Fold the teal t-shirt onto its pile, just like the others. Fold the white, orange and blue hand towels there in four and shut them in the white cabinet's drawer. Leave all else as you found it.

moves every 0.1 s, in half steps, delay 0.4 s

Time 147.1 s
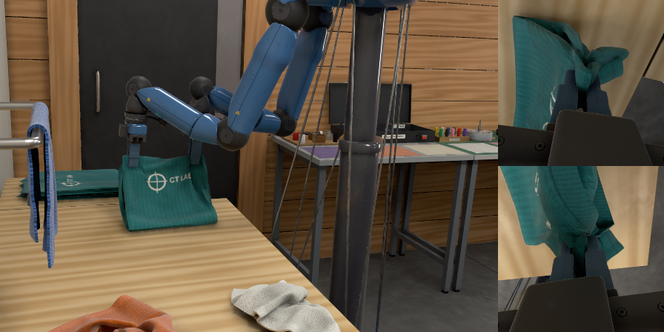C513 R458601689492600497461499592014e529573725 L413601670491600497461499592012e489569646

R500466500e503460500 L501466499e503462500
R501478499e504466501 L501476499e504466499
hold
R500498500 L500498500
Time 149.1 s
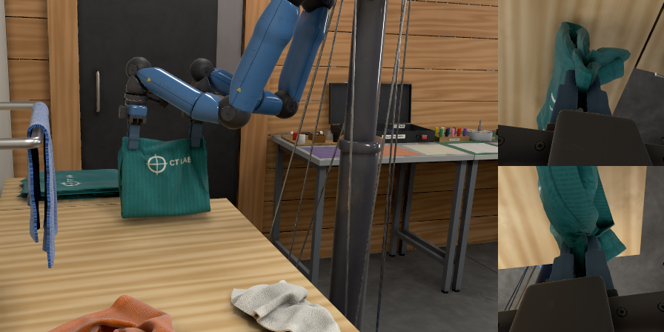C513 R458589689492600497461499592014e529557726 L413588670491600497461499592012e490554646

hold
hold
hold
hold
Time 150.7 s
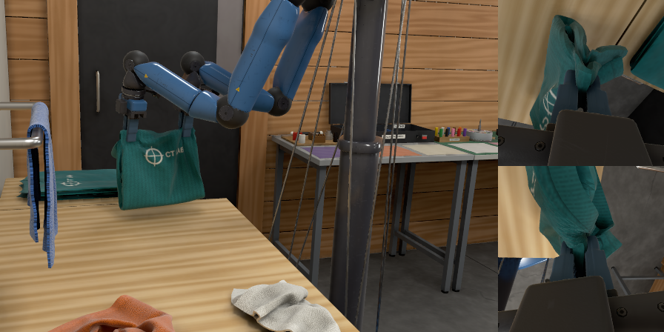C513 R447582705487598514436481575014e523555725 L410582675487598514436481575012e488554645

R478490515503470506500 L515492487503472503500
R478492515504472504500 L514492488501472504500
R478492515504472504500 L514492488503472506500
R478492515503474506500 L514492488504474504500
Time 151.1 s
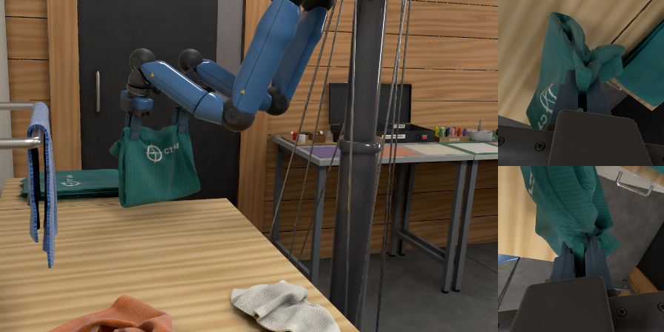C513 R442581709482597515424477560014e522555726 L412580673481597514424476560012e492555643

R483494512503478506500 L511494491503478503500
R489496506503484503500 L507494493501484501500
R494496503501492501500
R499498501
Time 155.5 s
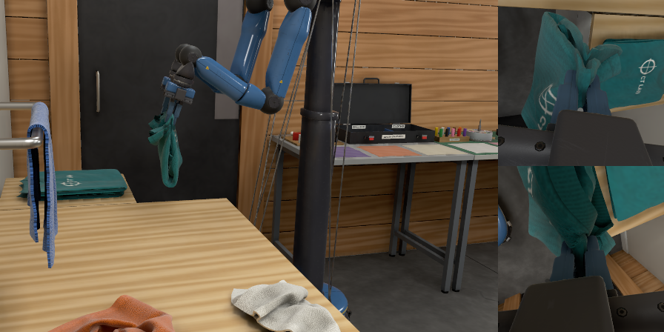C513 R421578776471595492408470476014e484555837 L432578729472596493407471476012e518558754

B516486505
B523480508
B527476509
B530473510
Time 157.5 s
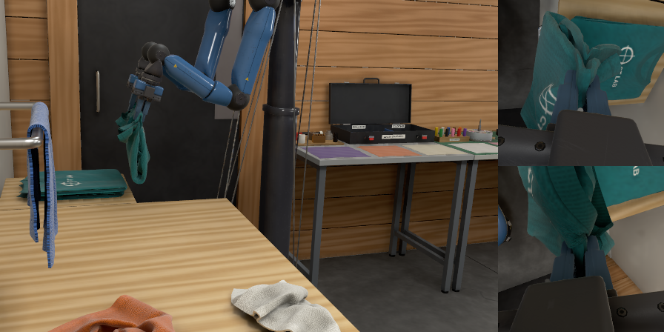C513 R390578781471595491410470469014e447555848 L404578735472596491410471469011e487558767

hold
hold
hold
hold
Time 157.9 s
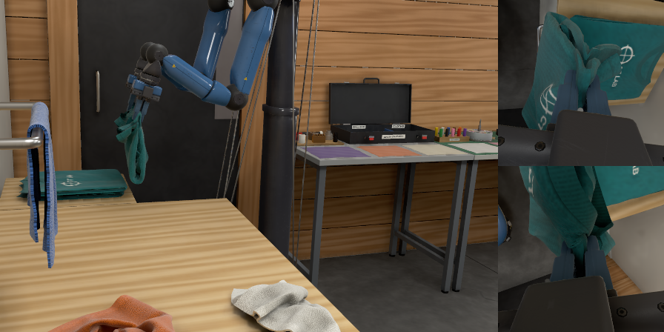C513 R389578782471595491410470469014e447555848 L404578736472596491409471469011e487558767

hold
hold
hold
hold
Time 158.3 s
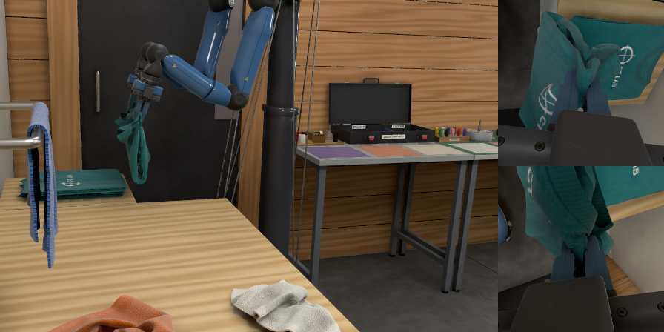C513 R390578781471595491410470469014e447555848 L404578736472596491410471469011e487558767

R490500502500498500500 L493500502500498500500
R480500503 L485500504
R470500505500496500500 L478500509500496500500
R462502505500494500500 L473502510500494500500
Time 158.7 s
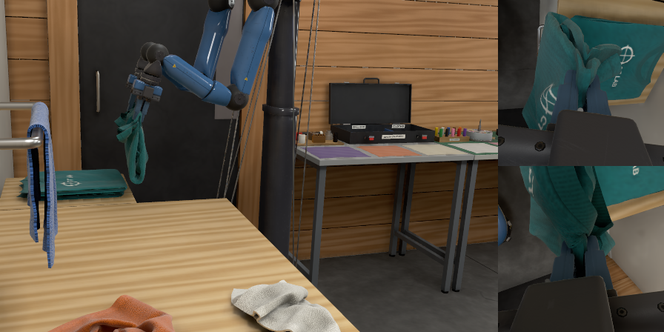C513 R390578781471595491410470469014e447555848 L404578736472596491410471469011e487558767

R459506505500494500500 L469506509500494500500
R460512503500494500500 L469512506499496501500
R463518501 L472520503500496503500
R467524496499498504500 L473524499499498504500
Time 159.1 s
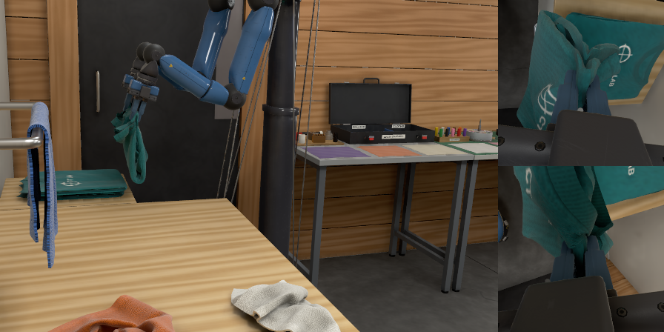C513 R384578782472595490410470467014e445554847 L400579737473596490410471467011e485557767

R470530493499498507500 L473528493499500507500
R469530489497500509500 L472530489497500509500
R464528485497500509500 L466528486497500509500
R462526485497500509500 L460526484497500509500
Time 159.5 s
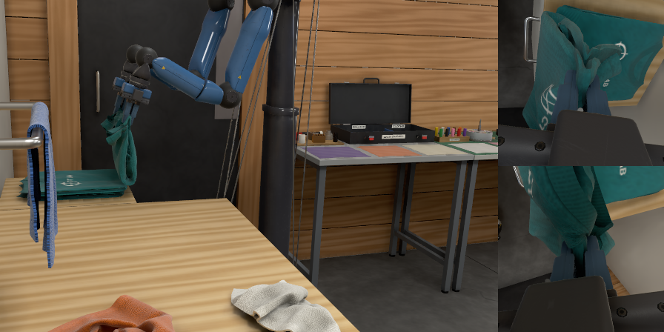C513 R375583782472595488412469465014e441553846 L392583738472595488412469465011e480556767

R459524485497500509500 L459526482497498509500
R457524484496498510500 L457526484496498510500
R460526484496498510500 L460526484496500510500
R462528485496500510500 L462526485496500510500
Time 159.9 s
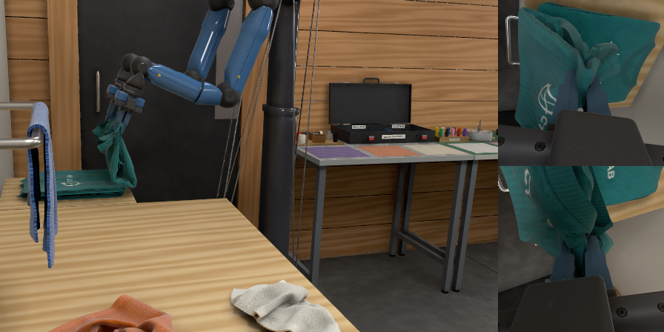C513 R368589780467593487413464465014e440552846 L386589735467593487413464465011e479556766

R463530486496500510500 L463528486496500510500
R464528485495500511500 L466530486496500510500
R469526486496500510500 L467528488496500510500
R472526489497500509500 L470524488496500510500
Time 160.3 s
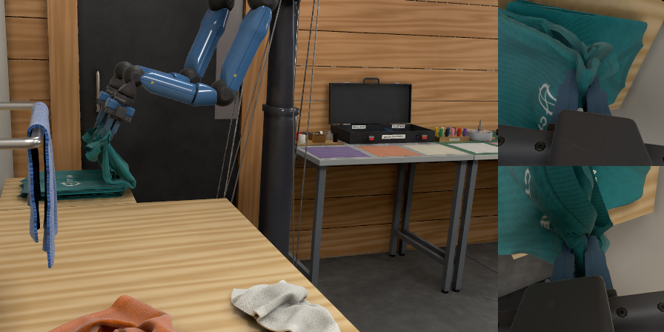C513 R359595776461591484416458466014e437550844 L376595731461591484416458466011e475554765

R476518490497500509500 L476518490497500509500
R483512495497500506500 L484512493497500506500
R493506499 L494506497
hold
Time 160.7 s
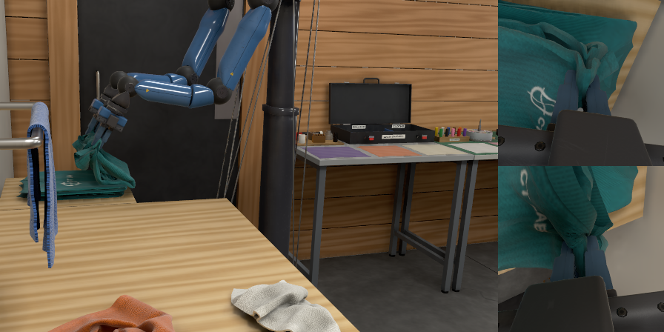C513 R350603772454587482420450468013e433548841 L368603728454587481420450468011e471552764

hold
hold
hold
hold
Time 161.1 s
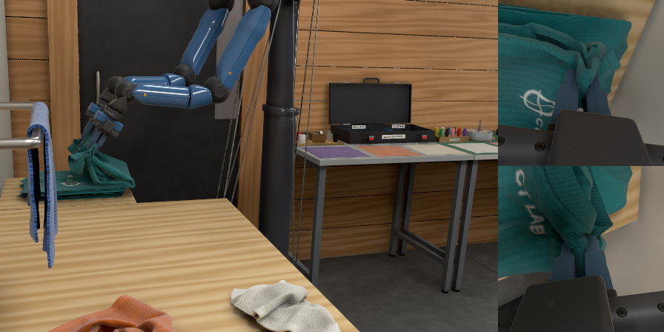C513 R348604772452585481421448468013e432547840 L366605727452585481421448468011e470552763

hold
hold
hold
hold
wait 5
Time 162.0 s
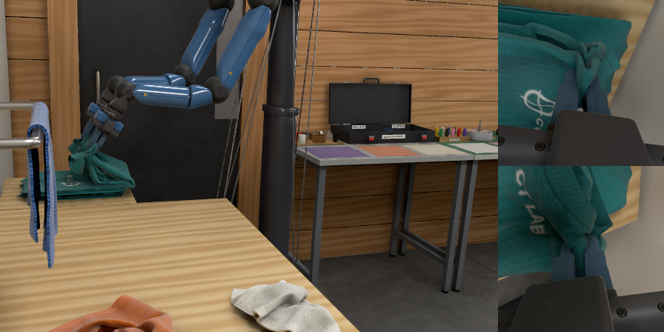C513 R348604772452585481421448468013e432547840 L366604727452585481421448468011e470552763

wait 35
L500498500
R499498499
Re501512501 Le500512500
R500498500e503524503 L500498500e500522500
Re503530503 Le500528500
R500496500e501532501 Le500530500
Re501536501 Le500534500
Re500538500 Le499536499
Re500538500 Le496536499
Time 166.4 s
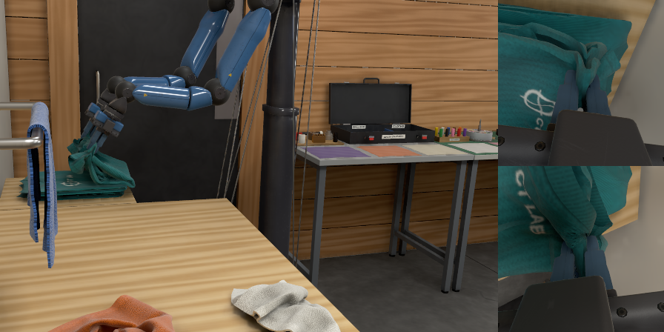C513 R348604772452585481421448468013e432551840 L366604727452585481421448468011e470556763

Re499538499 Le496536499
Re499538499 Le496536499
Re497536497 Le494536497
Re497532497 Le494532497
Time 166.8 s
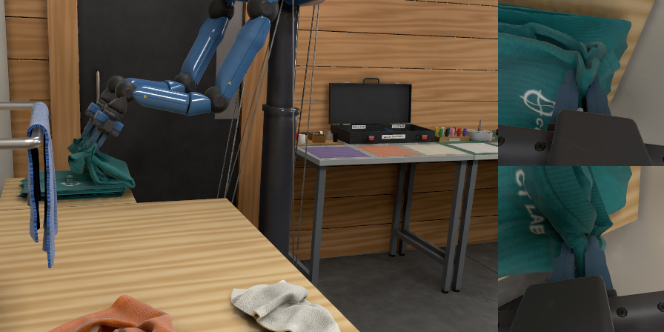C513 R348604772452585481421448468013e432557840 L366604727452585481421448468011e470562763

R500500500e497528497 Le494526497
Re499522499 L500500500e496522499
Le497516500
R500500500
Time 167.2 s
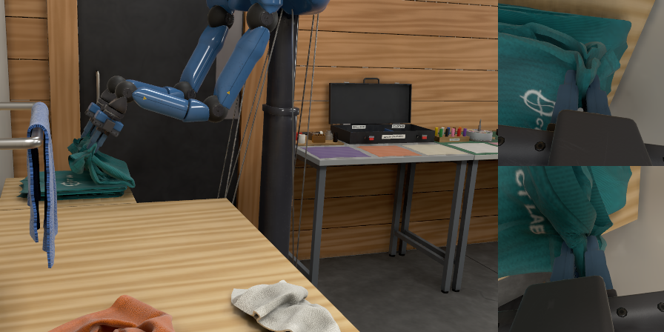C513 R348604772452585481421448468013e431567839 L366604727452585481421448468011e468571763

hold
hold
hold
hold
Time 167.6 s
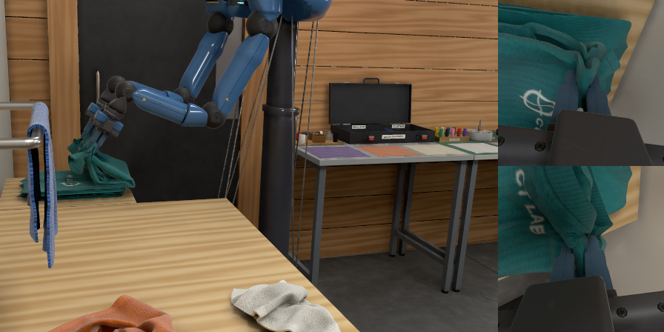C513 R348604772452585481421448468013e431571839 L366604727452585481421448468011e468575762

hold
R501500501
R504500501 L504500501 B501500500
R507498501 L507500501 B503499500
R509498503 L509500503 B505499500
R511500505 L510500504 B507499501
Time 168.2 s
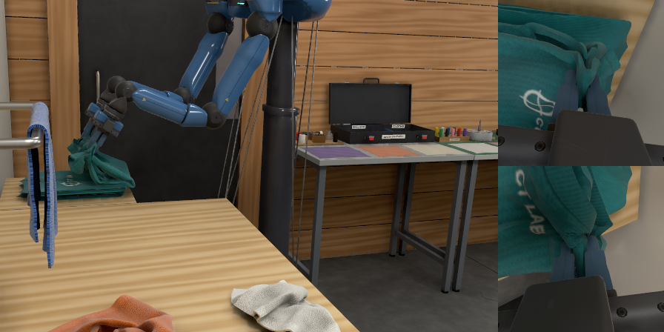C513 R348604772452585481421448468013e431571839 L366604727452585481421448468011e468575762

R514502505 L511500505 B508499501
R517500505 L516500507 B509499501
R518500507 L518498507 B510498501
R523498508 L523498508 B511498501
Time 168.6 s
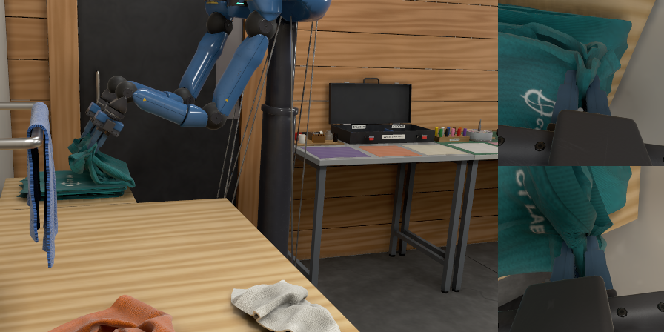C513 R348604772452585481421448468013e430572839 L366604727452585480421448468011e467576762

R524500510 L524498510 B512498501
R526502511 L524500510 B514498501
R526500511500502503500 L524500510 B515498501
R527500509 L527502509500502500500 B515498501
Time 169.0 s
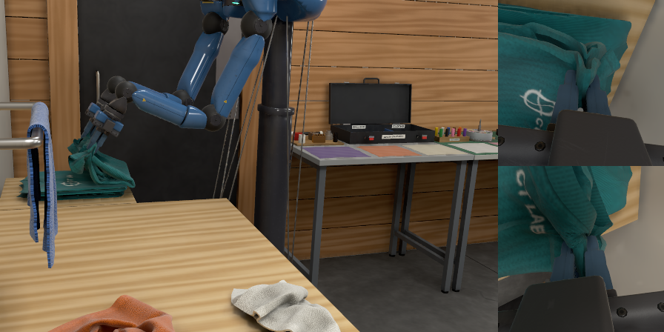C513 R348604772452585481421448468013e429573840 L366604727452585480421448468011e467577762

R528500508500500500500 L527500509 B515497501
R531498511 L530500509 B516497501
R530498512 L530498512 B516498501
R529500514 L528500511 B515498501
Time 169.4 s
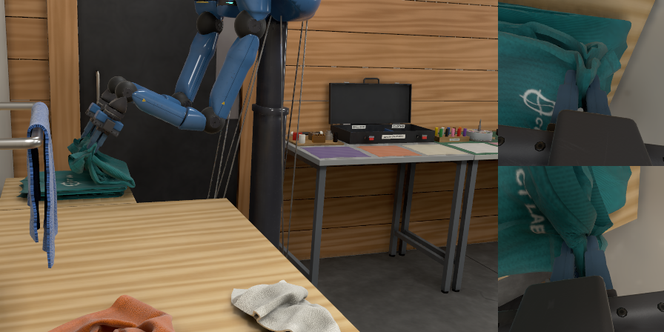C513 R348605772451585481421447469013e427576841 L366604727452585480421448468011e466579762

R528500511500502500500 L527500509 B515497502
R530500509 L528500511 B515497502
R527498509 L528498511 B515498501
R526500511 L524498510500502500500 B514498501
